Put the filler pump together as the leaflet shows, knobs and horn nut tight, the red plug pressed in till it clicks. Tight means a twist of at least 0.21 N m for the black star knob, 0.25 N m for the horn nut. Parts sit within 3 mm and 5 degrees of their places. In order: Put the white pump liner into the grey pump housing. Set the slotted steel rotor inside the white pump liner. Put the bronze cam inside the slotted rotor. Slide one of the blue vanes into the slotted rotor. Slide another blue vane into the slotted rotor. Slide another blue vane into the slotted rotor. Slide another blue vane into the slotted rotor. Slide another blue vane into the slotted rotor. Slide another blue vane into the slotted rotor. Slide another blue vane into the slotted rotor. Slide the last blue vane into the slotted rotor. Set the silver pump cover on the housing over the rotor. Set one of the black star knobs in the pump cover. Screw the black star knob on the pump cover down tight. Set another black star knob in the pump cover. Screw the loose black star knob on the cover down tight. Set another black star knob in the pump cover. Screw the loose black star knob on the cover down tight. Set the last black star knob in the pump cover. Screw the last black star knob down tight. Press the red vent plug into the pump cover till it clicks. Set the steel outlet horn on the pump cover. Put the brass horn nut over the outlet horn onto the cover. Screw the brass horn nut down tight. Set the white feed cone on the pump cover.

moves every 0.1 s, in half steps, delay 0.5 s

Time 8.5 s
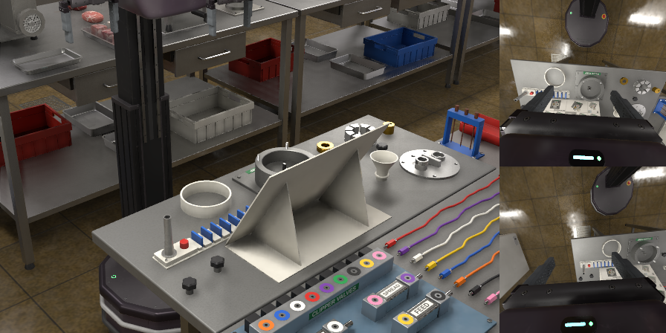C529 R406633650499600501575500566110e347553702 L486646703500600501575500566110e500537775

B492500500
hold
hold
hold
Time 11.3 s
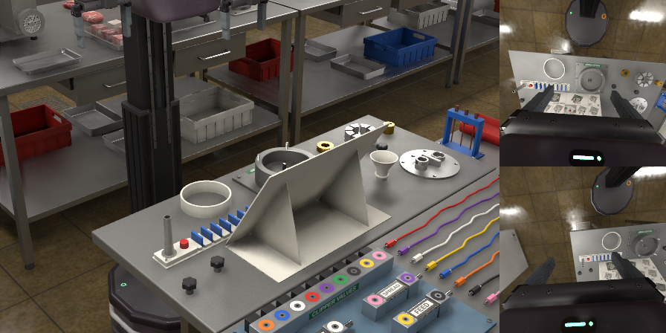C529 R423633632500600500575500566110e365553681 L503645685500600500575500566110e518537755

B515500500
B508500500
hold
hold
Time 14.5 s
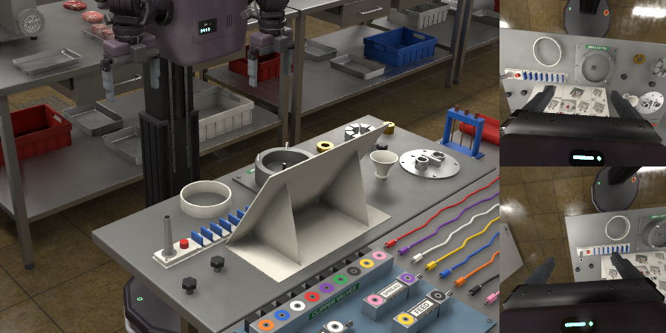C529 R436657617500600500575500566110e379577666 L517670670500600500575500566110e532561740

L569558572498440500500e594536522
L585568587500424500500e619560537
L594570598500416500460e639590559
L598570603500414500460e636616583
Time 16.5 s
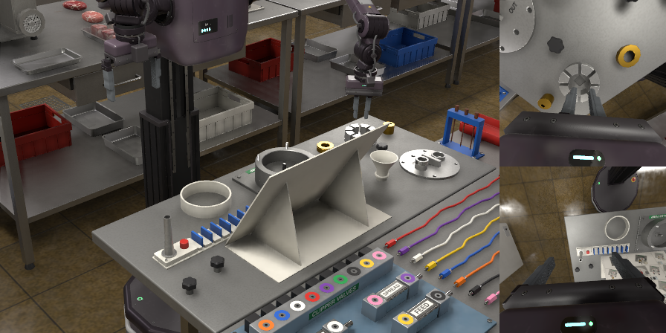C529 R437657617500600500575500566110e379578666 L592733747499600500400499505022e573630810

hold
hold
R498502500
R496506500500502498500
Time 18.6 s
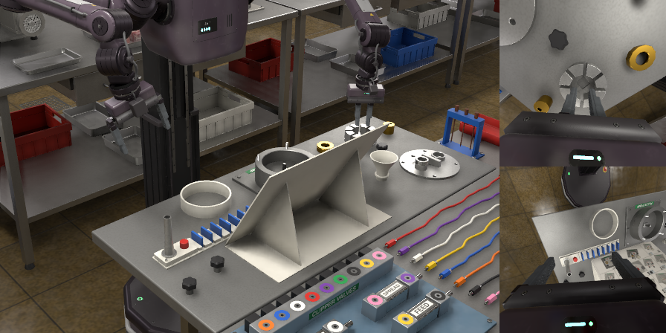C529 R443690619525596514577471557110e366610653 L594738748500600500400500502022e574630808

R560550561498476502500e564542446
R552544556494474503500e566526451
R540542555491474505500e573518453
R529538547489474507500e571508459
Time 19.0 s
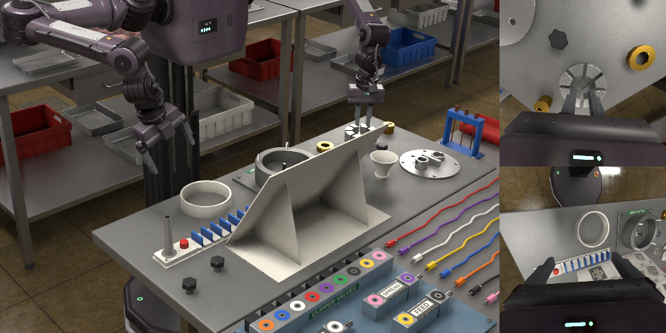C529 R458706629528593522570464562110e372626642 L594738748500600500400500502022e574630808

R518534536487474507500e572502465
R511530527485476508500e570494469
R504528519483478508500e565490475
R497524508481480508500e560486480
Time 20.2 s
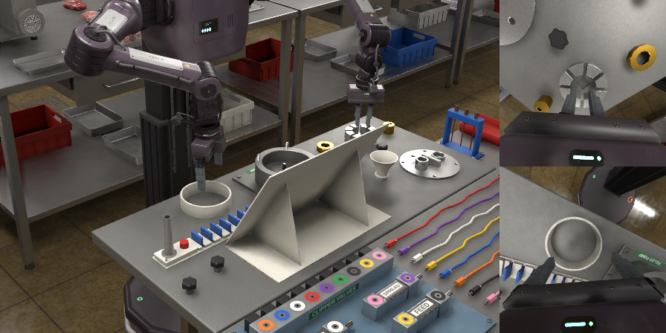C529 R477731651504600508531491595110e413632618 L594738748500600500400500502022e574631809

hold
hold
hold
hold
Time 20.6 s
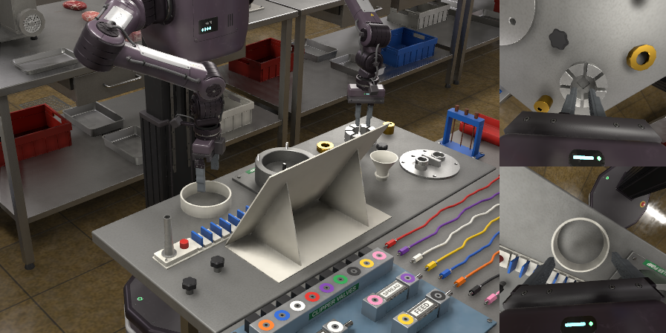C529 R476733650500600501524499597110e419629618 L594738748500600500400500502022e574631809

hold
R496498500
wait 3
E510502
E536506
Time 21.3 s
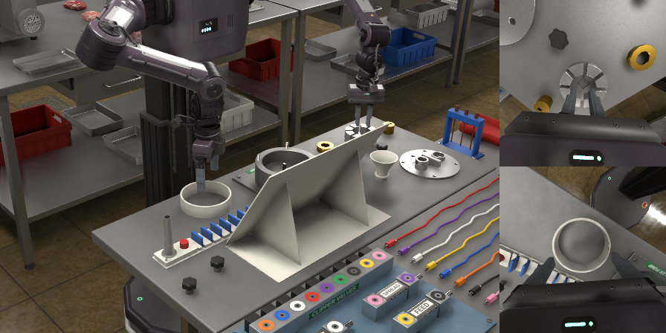C529 R476733649500600500524500597110e419629617 L594738748500600500400500502022e574631809

E569510
E597515
E608517
E600515
E572511
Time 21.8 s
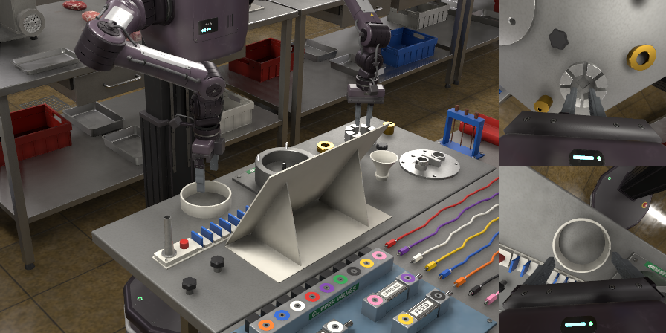C529 R476733649500600500524500597110e419629618 L594738748500600500400500502022e574631809

hold
hold
hold
hold
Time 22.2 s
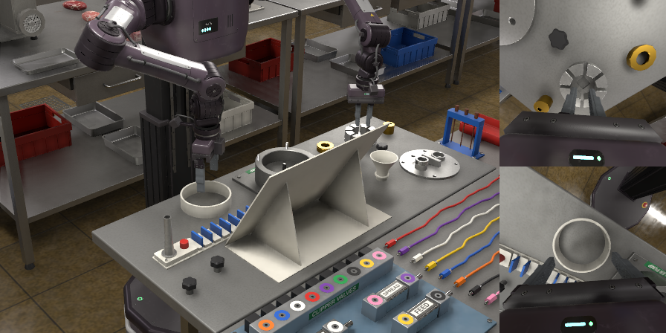C529 R476733649500600500524500597110e419629618 L594738748500600500400500502022e574631809

hold
hold
hold
R497500500500500500485
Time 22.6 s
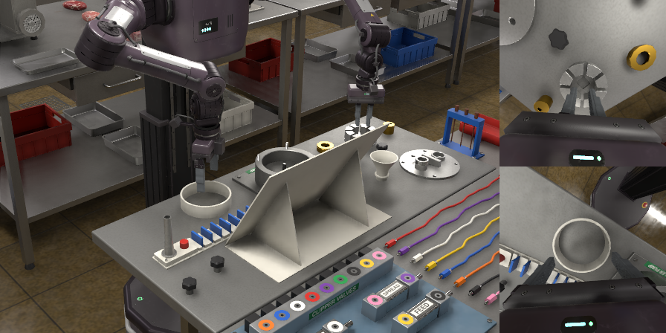C529 R476733649500600500524500597110e419629617 L594738748500600500400500502022e574631809

hold
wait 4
R496502502
R493510502
R492524501
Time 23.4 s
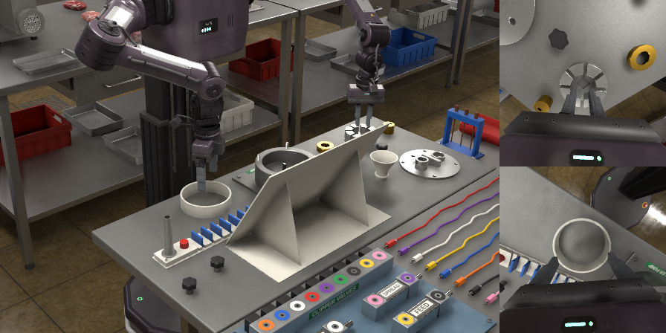C529 R476733649500600500524500597095e419629617 L594738748500600500400500502022e574631809

R490538499
R493546499
R494546500
R497540500
R499528501
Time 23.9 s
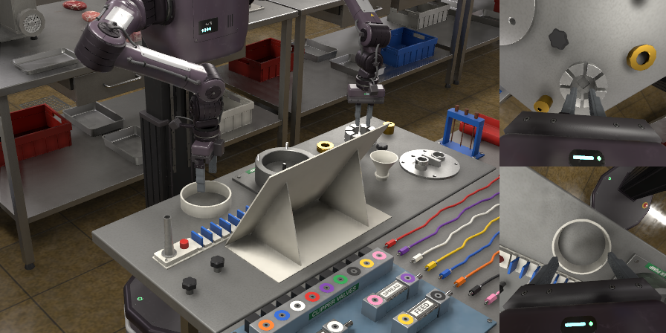C529 R475735649500600500524500597095e419629618 L594738748500600500400500502022e574631809

R499516501500500500515
hold
hold
hold
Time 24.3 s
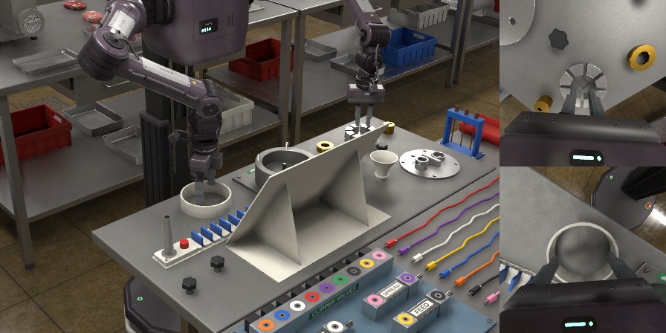C529 R474746649500600500524500597095e421635618 L594738748500600500400500502022e574631809

hold
hold
hold
hold
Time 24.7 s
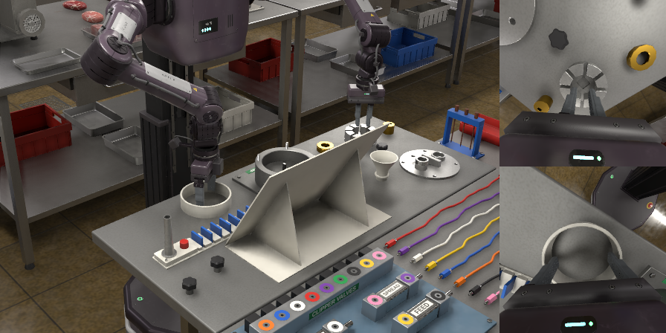C529 R474748649499600500524500597108e422637618 L594738748500600500400500502022e574631809

R501472501
R509440505e501466496
R529408518501496499500e518452495
R554388532500492500500e548448497 Le503502497
R582400549499488501500e591454500
R607426560500484500500e625464512
R619462568500484500500
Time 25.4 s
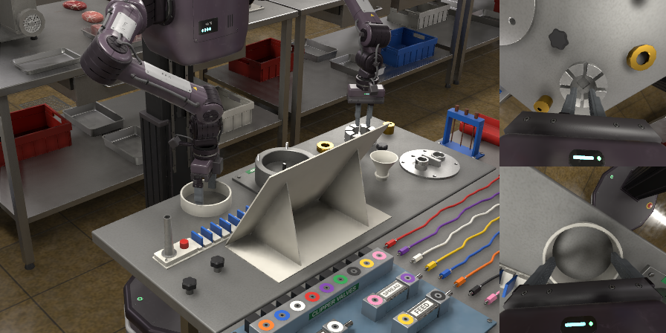C529 R475744650500600500524500597108e421633617 L594738748500600500400500502022e574631809

R620488569500484500500
R618498569500484500500e632504556
R607500566501484499500e619482568 Le505498494
R587502553501486499500e590482561
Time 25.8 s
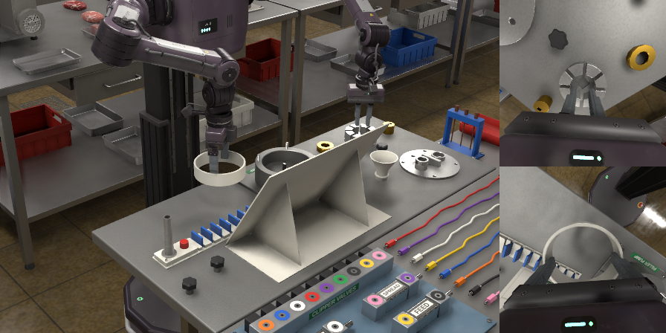C529 R487724656500600500518500598108e432625617 L594738748500600500400500502022e574631809

R564508536500490497500e562502547
R534522519e537516530
R513528506
R501526501501498499500
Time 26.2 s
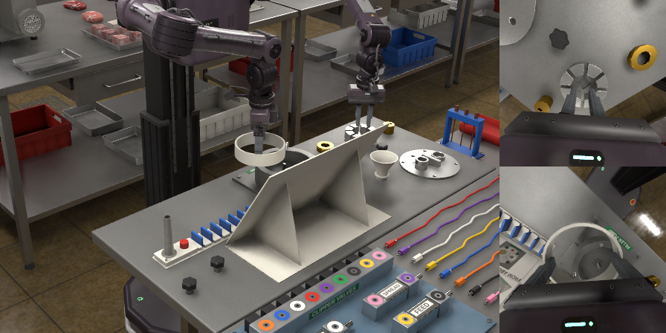C529 R514720671499600500506500600108e463624626 L594739748500600500400500502022e574632809

R497516500
hold
R497500500
R497498500
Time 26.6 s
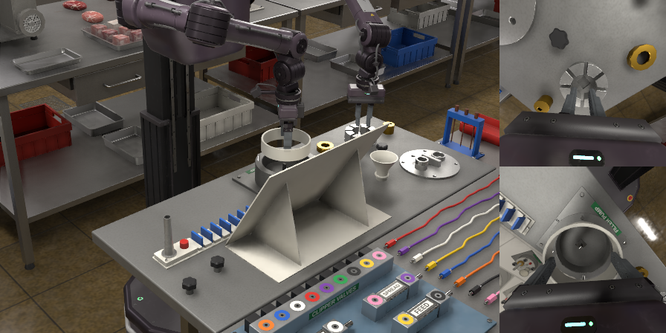C529 R529723680500600500499500600108e478622637 L594738748500600500400500502022e574630809

hold
hold
hold
R497506500
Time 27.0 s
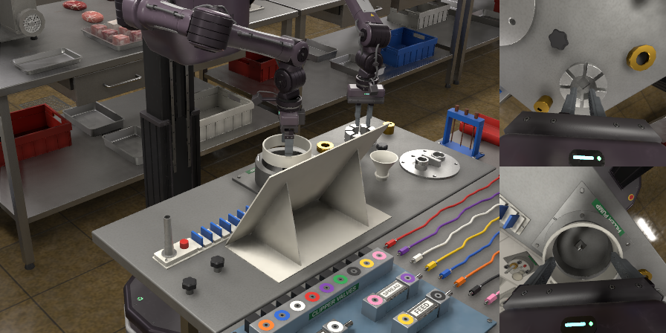C529 R530727680500600500498500600108e479625637 L594738748500600500400500502022e574631809

R497514500
R497512500
R497504500
hold
hold
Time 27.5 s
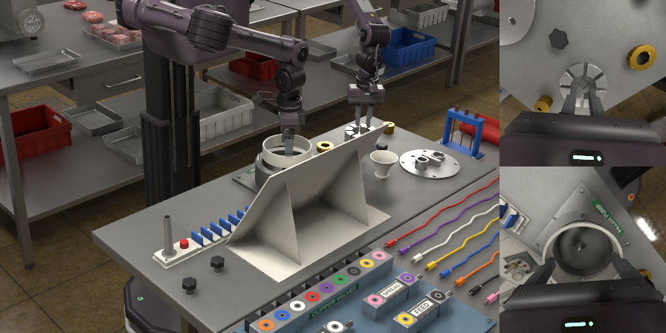C529 R530727680500600500498500600108e478625637 L594738748500600500400500502022e574631809

hold
hold
hold
L496506499
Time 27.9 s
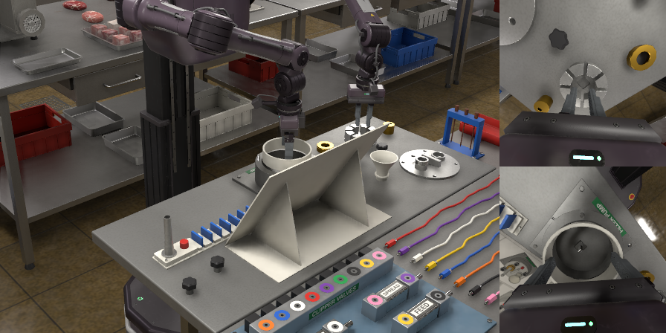C529 R530729680500600500498500600108e479627637 L594738748500600500400500502022e574631809

R497500500497500500500 L496516499
R497506500 L494530500
R497514500 L497538500
R497522500 L497532500
R497528500 L497520500
R496528499 L497510500
R497524500
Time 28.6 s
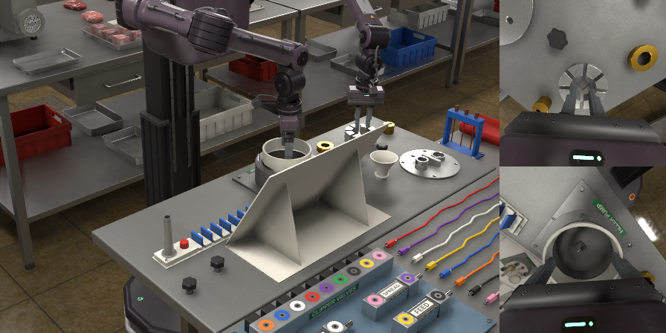C529 R530730680500600499498501600108e480627638 L594741748500600500400500502022e575631807

R497520500
R497516500
R497508500
R497502500
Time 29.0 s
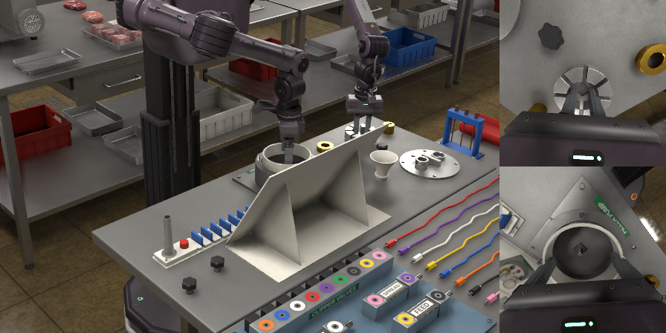C529 R530734680500600499498501600108e480630639 L594748748500600500400500502022e577632804

hold
hold
hold
hold
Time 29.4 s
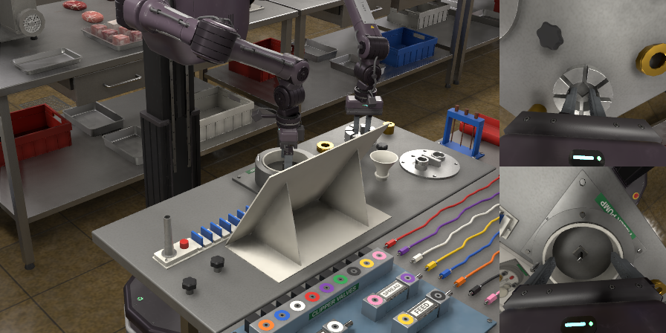C529 R530740680500600499498501600108e481633639 L594748748500600500400500502022e577632804

L496496502
L494496500
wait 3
R497498500500500500490 L497498500501500499528
hold
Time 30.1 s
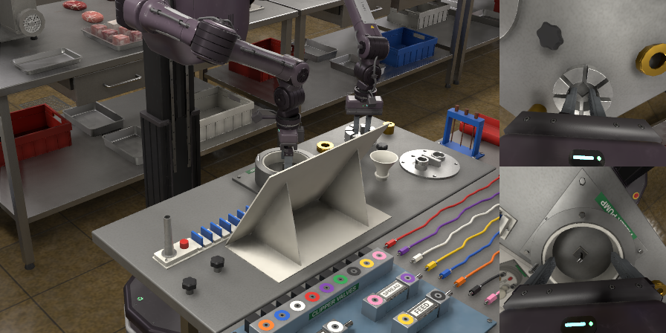C529 R530740680500600499498501600108e481633639 L594748748500600500400500502022e577632804

hold
hold
L496498502
hold
hold
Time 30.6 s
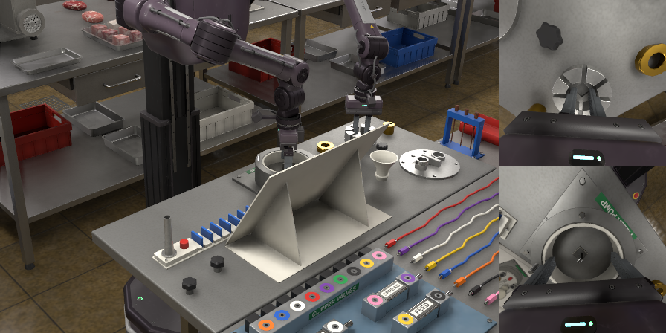C529 R530740680500600499498501600108e481633639 L593748748500600500400500502022e577632804

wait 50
R497472500e501482499 L496470502
R497444500501500499500e495464493 L494438500e485494526
R493430499501502499500e488460489 L491396484e492486512
R485434492500504500460e485464487 L474374469
R471462472500508500460e476480482 L450386445
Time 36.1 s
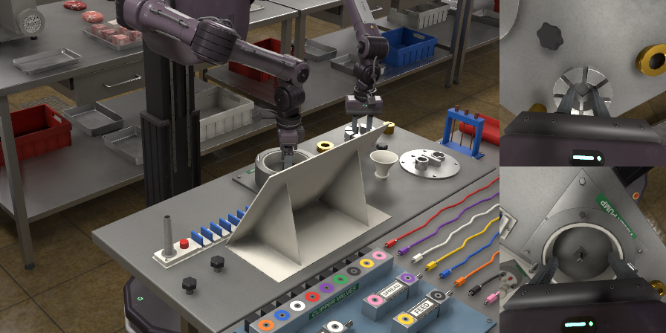C529 R530740680500600499498501600098e481633639 L593748748500600500400500502032e577632804

R459488450500514500460e460490467 L430412425
R440498423500524500500e436496454 L416448404499502499500
R428500404500530500460e415496446 L407476394
R419502396500532500460e399496448 L399488394500502500500e551494377
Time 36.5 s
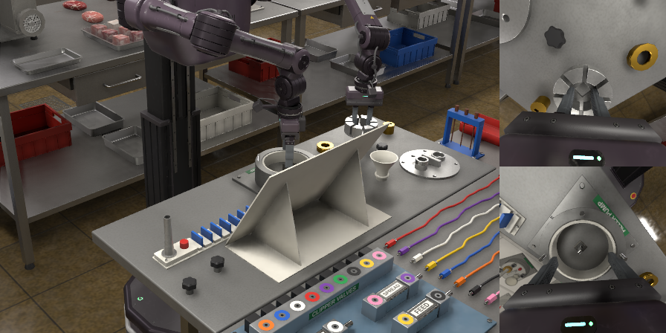C529 R531730680500600500499500600098e479627637 L593737748500600501400500502032e574631809

R416500393500534500462e394494457 L397488393e538492360
R416498396500534500500e390496467 L398490398499502501500e524482353
R416496396500532500500e392496477 L402486397e503466343
R416498396500532500500e397496486 L402488400500504500500e485472342
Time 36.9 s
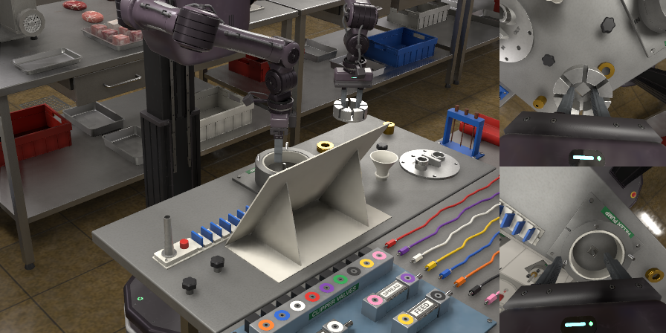C529 R522725669500600499510501599074e468623629 L579720732501600500400501502032e578628801

R417498394500534500500e402498496 L403490398e471490352
R416500393500534500500e409502503 L411496408e460504371
R419500396499534501500e418504508 L423502421e457508392
R426510408499530501500e445510508 L447512448497502500500
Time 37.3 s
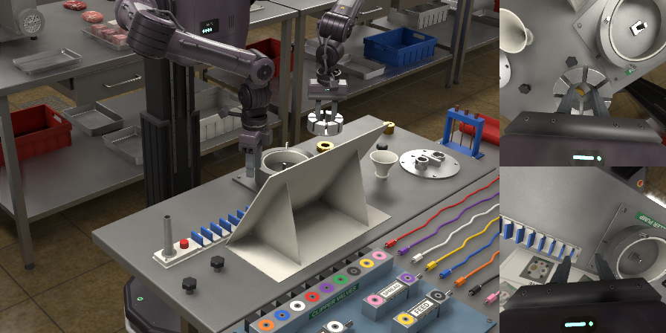C529 R504725645500600500535500594039e443622619 L557720709500600500400500503032e586625771

R439522424499524501500e463512505 L471518472497502500500
R460538449497518500500e489516501 L491516492
R478550470497512500500 L501506501
R489546488 L503498505
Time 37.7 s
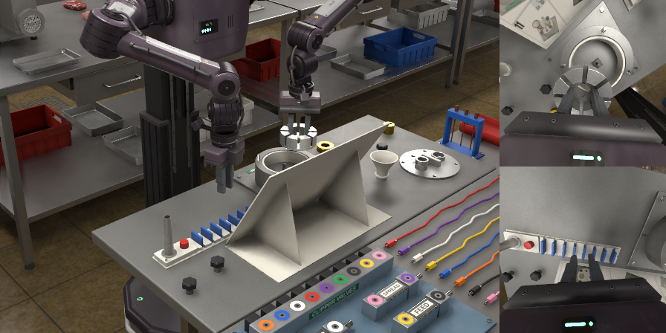C529 R486725621500600500558499581021e420621618 L536720687500600501400500504032e580623738

R496530499 L502492504
R497512503
hold
hold
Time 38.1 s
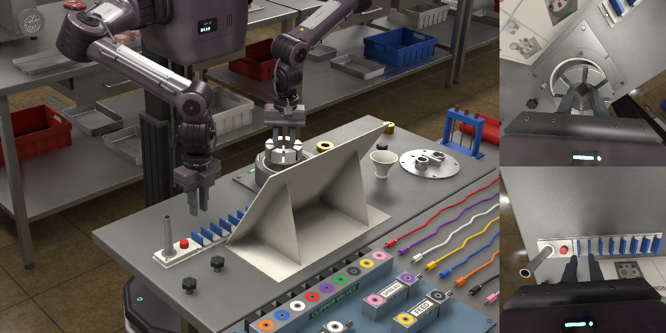C529 R472731603500600500573500568021e410624619 L528725678500600500400500505032e575626726

hold
R502498504
hold
hold
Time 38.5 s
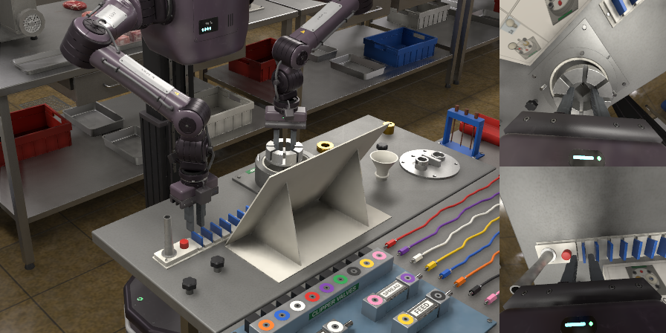C529 R471738601500600500574500567021e411627619 L528727678500600500400500505032e575627726

L502498504
L503504505
L503502505
L502494504
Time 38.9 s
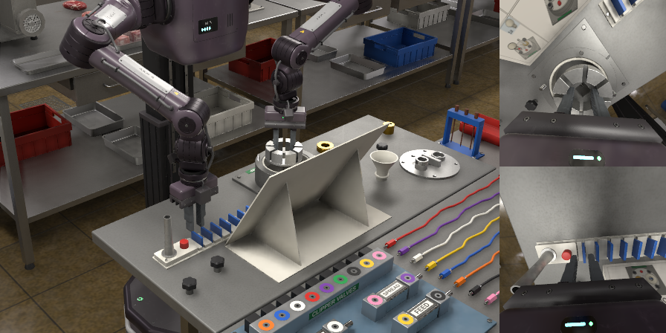C529 R471738601500600499574500567021e411627619 L528727678500600500400500505032e575627726

L500492503
hold
hold
hold
